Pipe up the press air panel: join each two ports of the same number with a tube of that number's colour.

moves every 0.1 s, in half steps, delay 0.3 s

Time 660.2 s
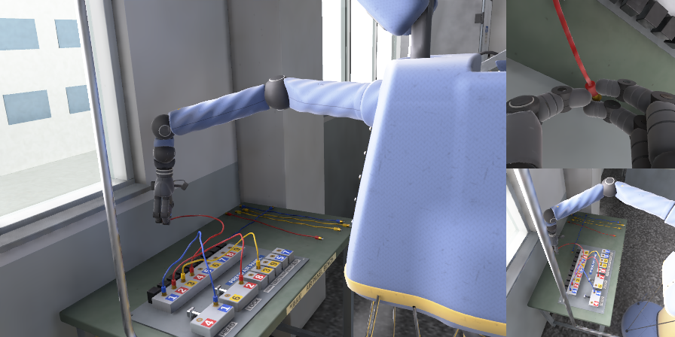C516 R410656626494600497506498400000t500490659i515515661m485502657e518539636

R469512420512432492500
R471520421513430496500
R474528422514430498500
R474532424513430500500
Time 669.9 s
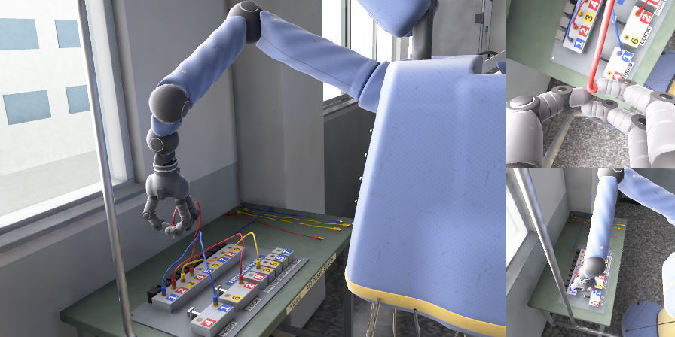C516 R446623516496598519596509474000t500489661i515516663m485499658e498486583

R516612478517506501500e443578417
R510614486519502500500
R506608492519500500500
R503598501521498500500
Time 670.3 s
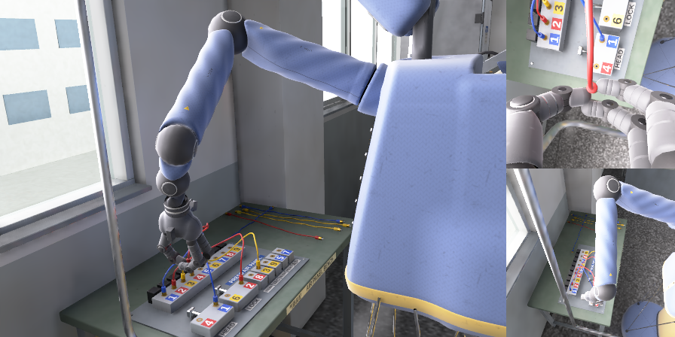C516 R453646507498595531592514462000t500489661i515516663m485499658e485499562

R497582509520498498500
R493560513515498495500e479566452
R494540514513498496500e485556473
R497520509t500523481i500475485m500489491e492532481
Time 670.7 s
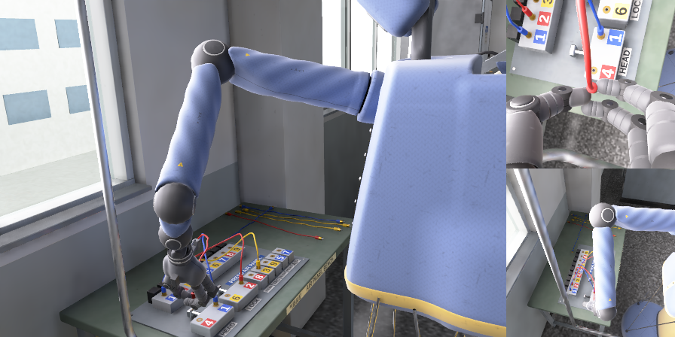C516 R453668508499589545592518465000t500489661i515516663m485499658e476517545

R501504502t500521484i500476487m500491493
Rt500518487i500479489m500493495
Rt500515489i500482491m500496496
R503500501t500513491i500484492m500497498
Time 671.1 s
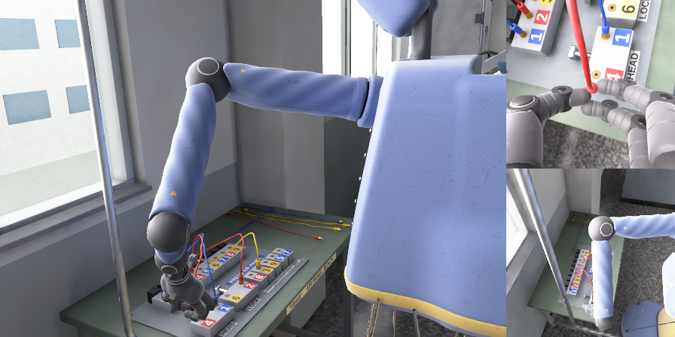C516 R452674510501586550592518467000t500489661i515516663m485499658e474523541

R504504513496502499500
R508510525491502499500
R511514534487500498500
R511514534485500498500
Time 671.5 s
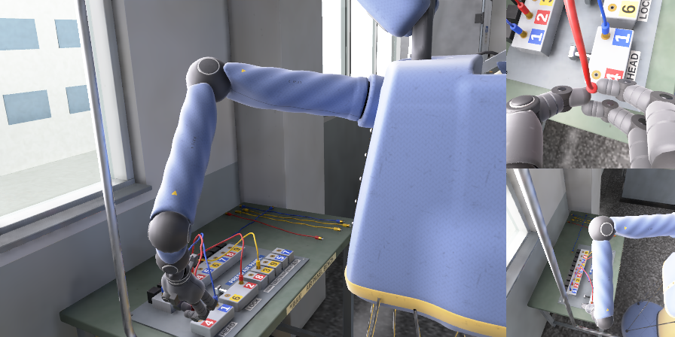C516 R452674511501587549592518466000t500489661i515516663m485499658e475524543

R507514523489502499500t500514490i500483492m500496497
R505514509i500484492m500497497
R503510501
R501506497
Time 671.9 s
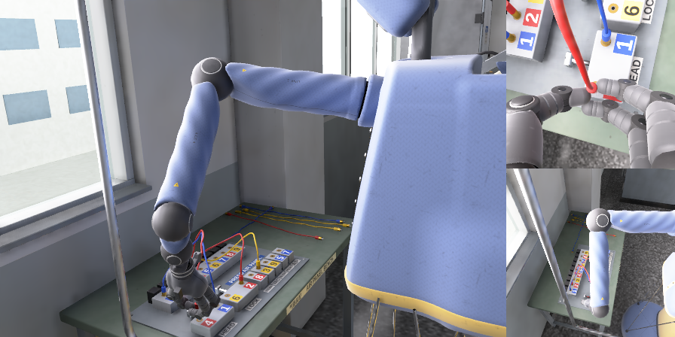C516 R454678517503591541592514464000t500489661i515516663m485499658e476525557

R501504497
R501502497
R501504497
R502506499
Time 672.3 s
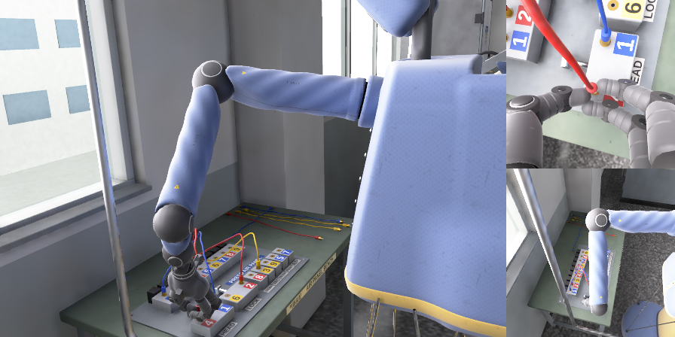C516 R454680518503591541592513464000t500489661i515516663m485499658e476526557

R499504498
R499502498
R503504497
R506504498t500515489i500482491m500495496
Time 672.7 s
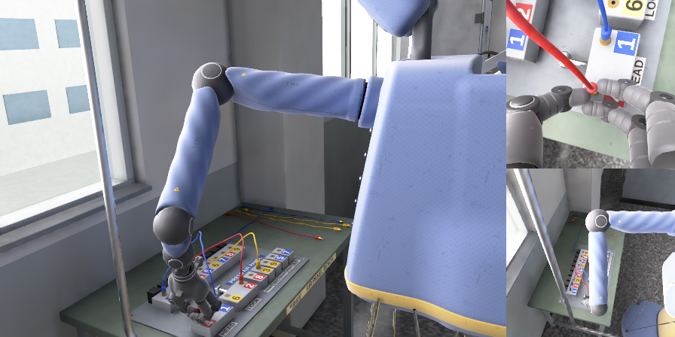C516 R454682518503591541592513464000t500489661i515516663m485499658e476528557

R501504497t500518487i500480489m500493495
R497506499t500520485i500478488m500492494
R499506498t500522484i500476487m500490493
R503506497t500523481i500474485m500489491
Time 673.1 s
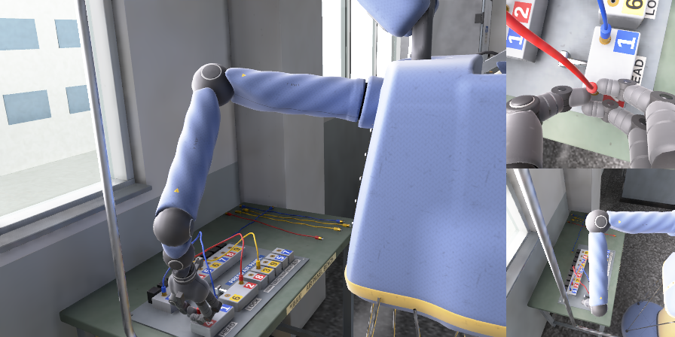C516 R454682517503591541592513464000t500489661i515516663m485499658e475528557

Rt500524481i500473484m500488491
R501504497
hold
hold
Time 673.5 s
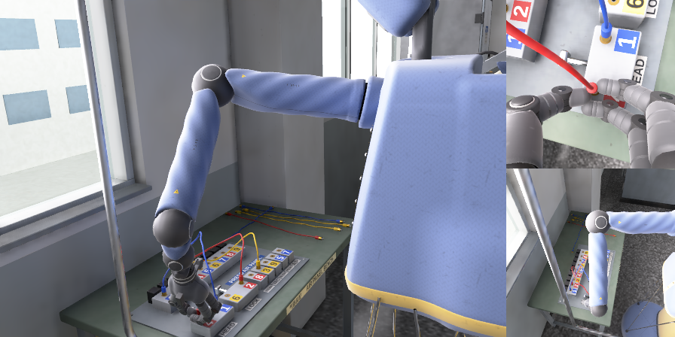C516 R454683518503591541592513464000t500489660i515516663m485499657e475529557

hold
R501502497t500513492i500485493m500494496
R502500499t500500501i500499500m500499500
R502498499497500499500t500498500i500501500m500501500
R502496499494500500500t500497500i500503500m500503500
R502490499488500502500t500496499i500504500m500504499
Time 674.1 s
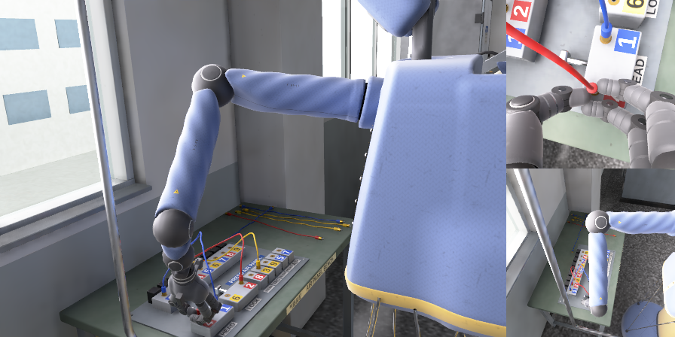C516 R454683517503591541592513464000t500489660i515516663m485499658e475529557

R503482501480500504500t500493499i500507499m500513501
R504478505476502505500i500504498m500515502
R506478505474502504500t500497499i500499498m500513502e531484593
R503480501476500503500i500496498
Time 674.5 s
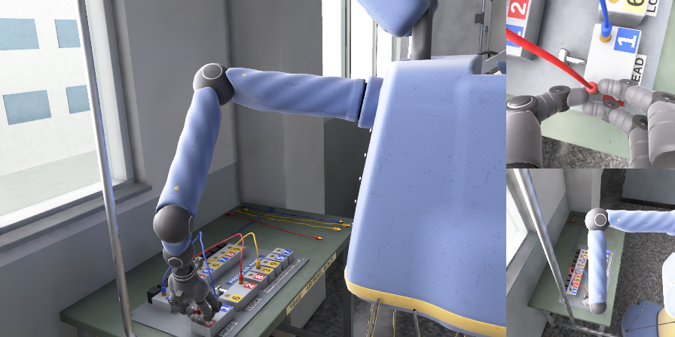C516 R454682517502594535592511463003t500485660i515519663m485502657e478527566

R503482501480500504500i500496499
R502488499488500502500
hold
Ri500499500
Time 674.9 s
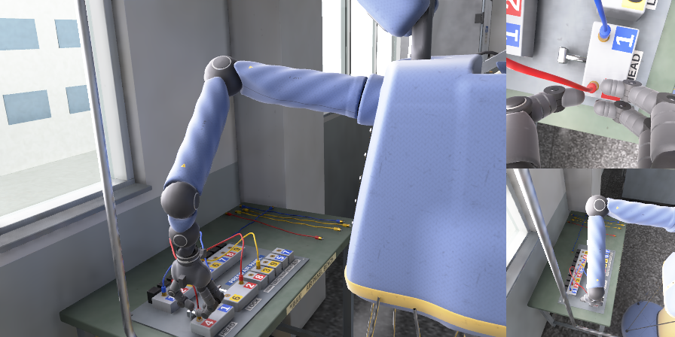C516 R454678518500598518592507461015t500481659i515520661m485516660e484523584

hold
hold
hold
R501500497
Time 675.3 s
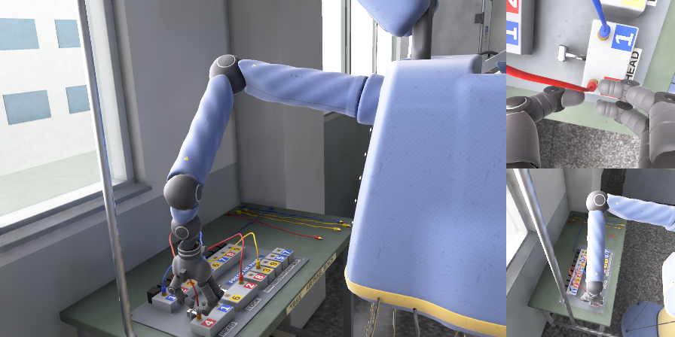C516 R454677518499599514592506461014t500481659i515518660m485517660e485523586

hold
hold
hold
R501498502t500505500i500495500m500496501
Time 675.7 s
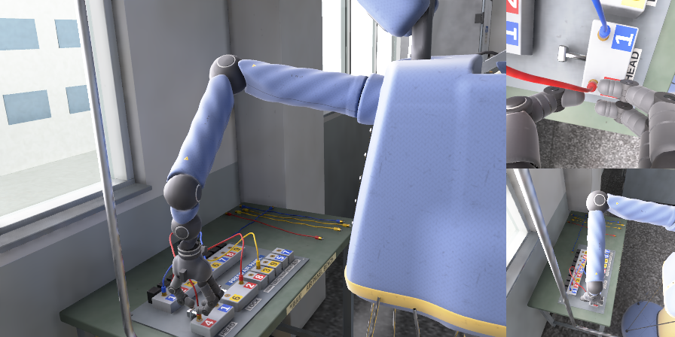C516 R454677518499599514592506461014t500481659i515518660m485517660e485523586

R500498506
R499498504t500505500i500495500m500495500
Rt500504500i500495500m500494500
R501500496t500504500i500495500m500495500
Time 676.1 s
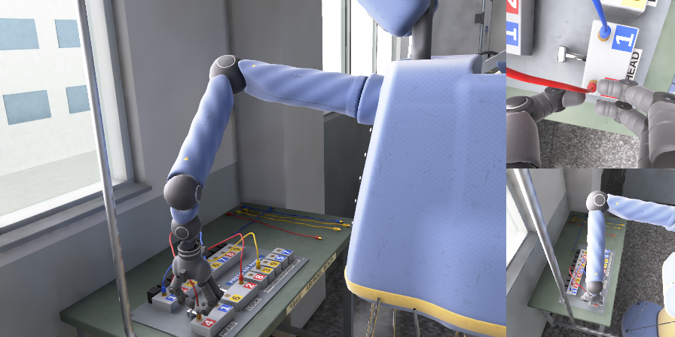C516 R454677519499599514592506461008t500484659i515514660m485514660e485523587

R501502496t500504500i500495500m500495500
R500504494t500504500i500495500m500495500
R501508491t500505500i500494500m500495500
R501516491t500500499i500498500m500495500
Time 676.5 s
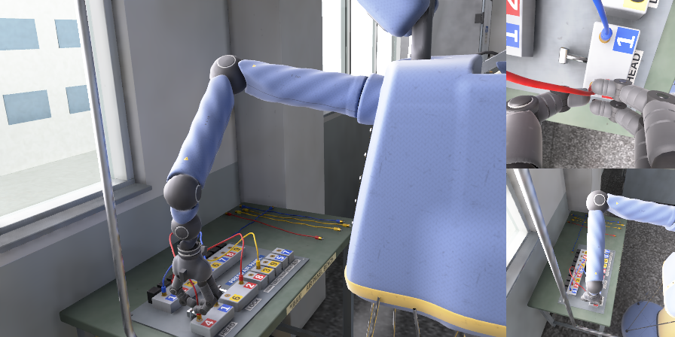C516 R454677519499599514592506461000t500489659i515509660m485509660e485524586

R502522493t500503498i500496498m500497498
R503526495t500506497i500494497m500495497
R501530497t500509496i500493497m500494495
R502524499t500508497
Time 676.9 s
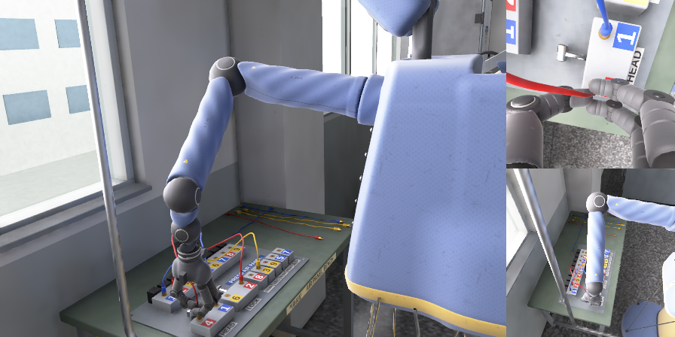C516 R454679518499599514592506461000t500491657i515506659m485504660e484525585

R501524497m500495497
R501524497t500507499i500494500
hold
hold
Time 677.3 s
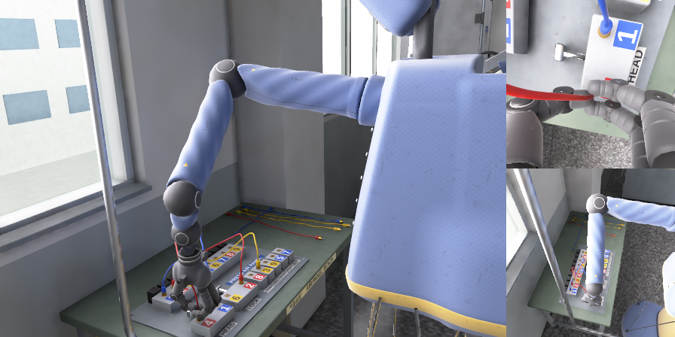C516 R454681518499599514592506461000t500492654i515506656m485502658e484527585

R501508497
R501494497
R503488497
R503486497e503488501
Ri500493497
R503492495t500507496
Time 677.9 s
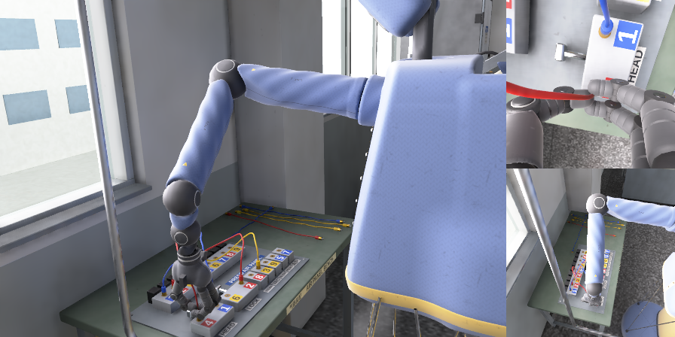C516 R454680518500599514592506461000t500493657i515506659m485503659e484526586

hold
R501494497
Rt500508495m500494496
hold
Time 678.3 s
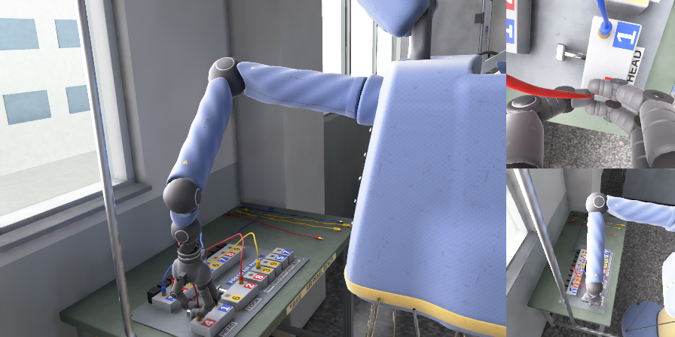C516 R454679518499599514592506461000t500493658i515506660m485503659e484525585

hold
Rt500504497i500496497m500498498
Rt500495499i500505499m500508500
Rt500487501i500513500m500516501
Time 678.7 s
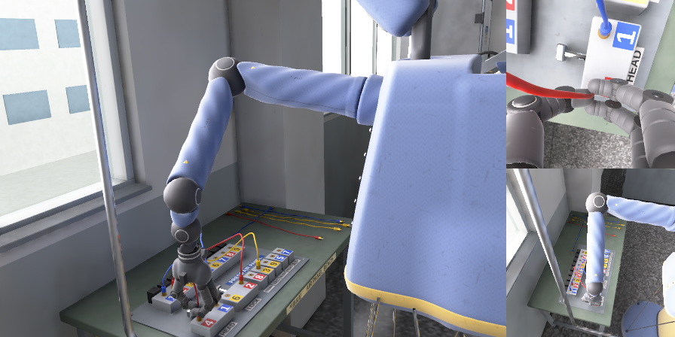C516 R454679518499599514592506461000t500493658i515506660m485503660e485525585

Rt500486501i500514500m500516501
Rt500489501i500512500
Rt500496500i500505500m500505500
hold
hold
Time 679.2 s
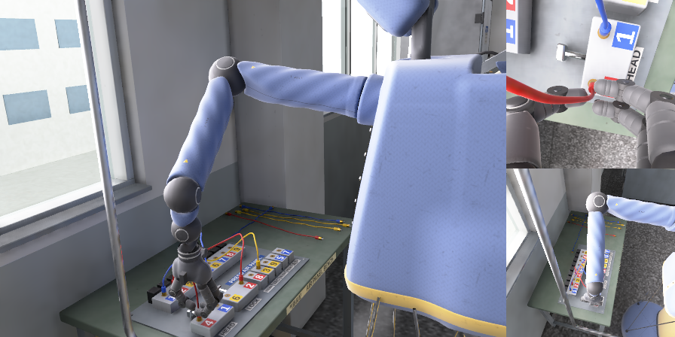C516 R454678518499599514592506461015t500480659i515518660m485518660e485524585

hold
hold
R503488489
R503476476
R520468462501490502500
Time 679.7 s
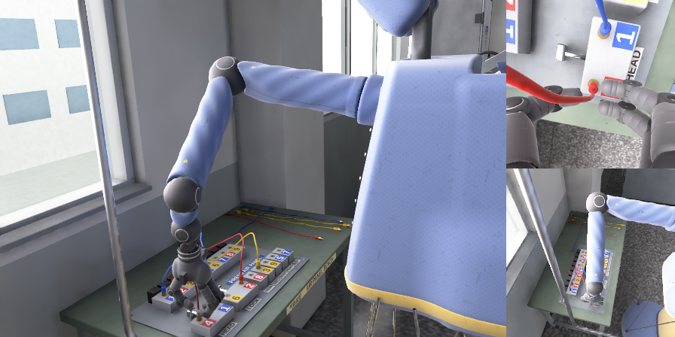C516 R454678518499599514592506461020t500478658i515521660m485521660e485525585

R544464453500476500500
R564470472500464500500e505464490
R578484507500456500500
R568498544500458500500
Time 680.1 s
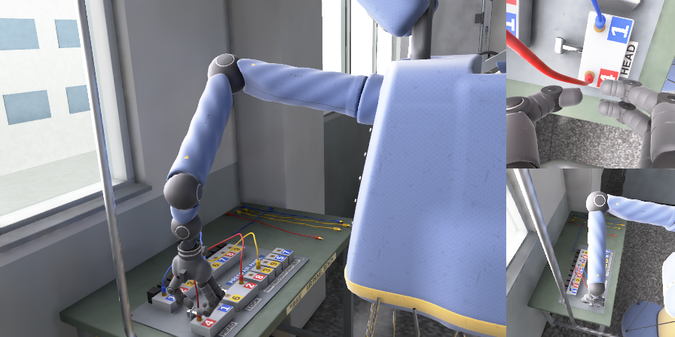C516 R457673512498599514594507466020t500478658i515521660m485521660e484520582

R547508563499466498500
R514514567499480498500
R486516555500492500500
R477514541e513506529
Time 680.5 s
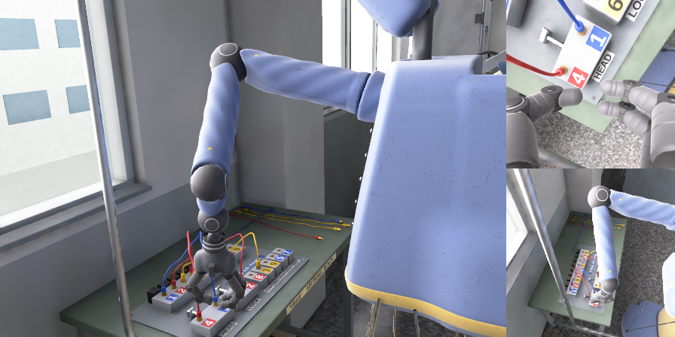C516 R472671516493599513600507496020t500478658i515521660m485521660e489515589

R479510527
R486504515
hold
R502498499500500500500
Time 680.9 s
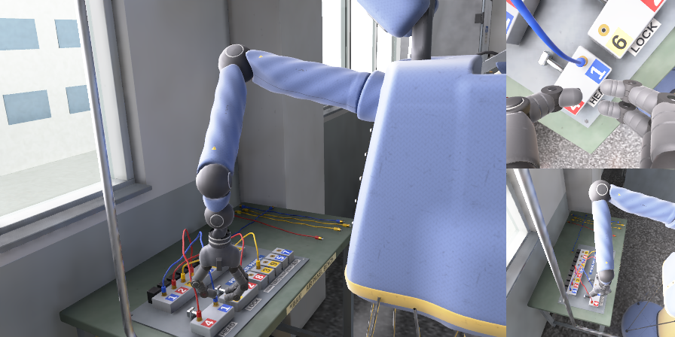C516 R469674528493599512600507503020t500478658i515521660m485521660e492516596

hold
hold
hold
R494502506t500503500i500497500m500497500e506528525
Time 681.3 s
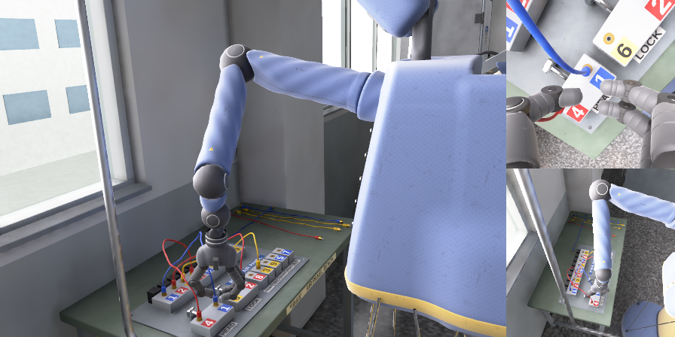C516 R468675529493599512600507503020t500478658i515521660m485521660e493516597

R487506519t500503499i500498499m500498499e514544546
R485510526t500502500i500497500m500497500e514534538
R486508521t500502499i500498499m500498499e509518522
R492502509t500500501i500499500m500499500
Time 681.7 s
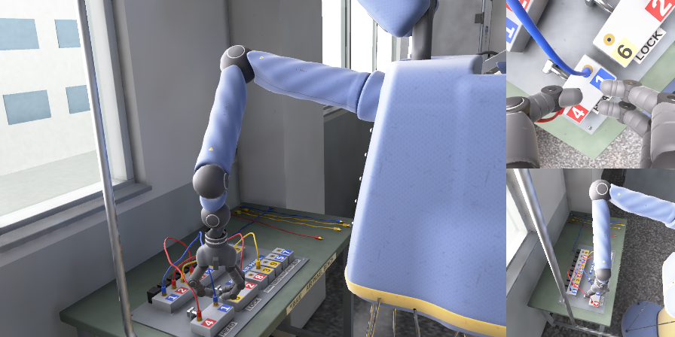C516 R467675531493599512600507503018t500480658i515520660m485520660e494521602

R498498501t500502499i500498499m500498499
Rt500499501i500501501m500500501
Rt500500501i500500501
Rt500499501
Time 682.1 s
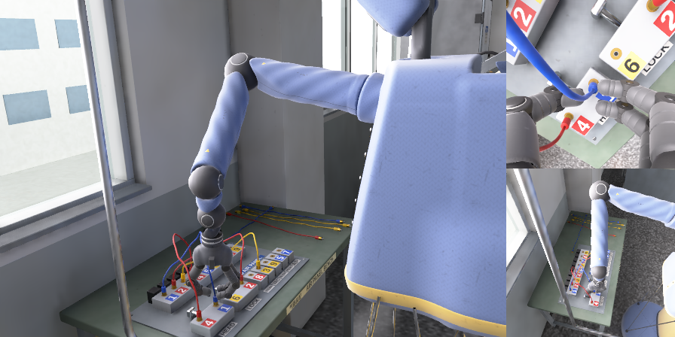C516 R464677535493599512600507503014t500481658i515518659m485518660e495523605

hold
Rt500504500i500496500m500495500
R501498496t500505500i500495500
R502496493t500505500i500495500m500494500
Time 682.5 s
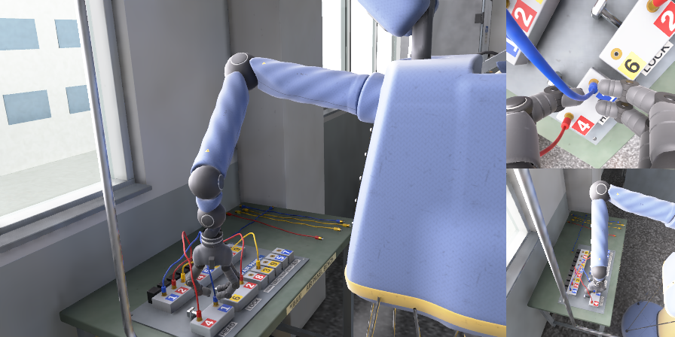C516 R464677535493599512600507503014t500481659i515518660m485518661e495523605

Rt500504500i500495500m500494500
Rt500504500i500495500m500494500
R501500497t500504500i500495500m500494500
R501502497t500504500i500495500m500494500
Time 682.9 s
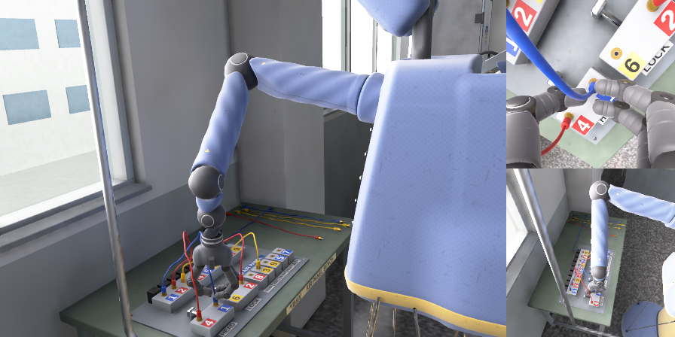C516 R465677534493599512600507503004t500486659i515513660m485512661e495522605

R500504500t500505500i500495500m500495500
R500508500t500505499i500498499
R500516500t500504497i500497498m500497498
R502522499t500507495i500493497m500494496
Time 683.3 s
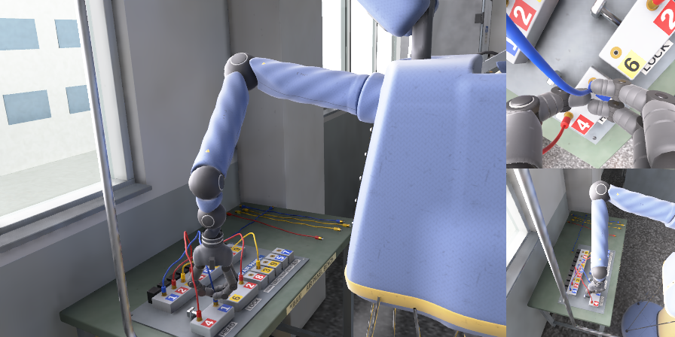C516 R465677534493599512600507503000t500489659i515509660m485505661e495523605

R501526497t500509494i500491497m500492495
R501528497
R503526497
R504526499m500495497
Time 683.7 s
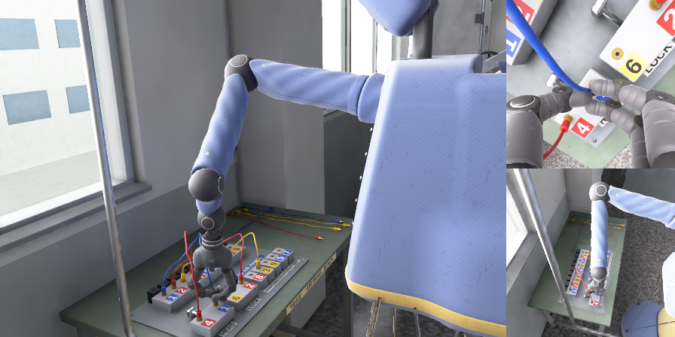C516 R464680535493599512600507503000t500491658i515508658m485503660e494525605

hold
Rt500509498
hold
hold
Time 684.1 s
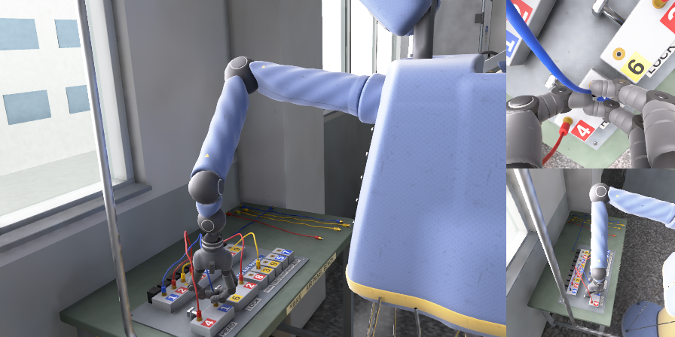C516 R464680535493599512600507503000t500491655i515508656m485501658e494526605

R505508496
R505494496
R503490497
R503490497
